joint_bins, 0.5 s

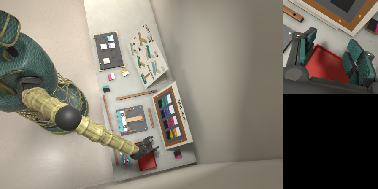R joints 144 32 -28 92 -129 32 -100, 762 -672 107, 57 18 -80, 27 -96 -3, 65. Torso joints 598. Base. Camera 552 -790 1601, 14 30 -94, 97 -24 7

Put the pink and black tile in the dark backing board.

91 132 122 69 130 149 166 148 128 128 128 128
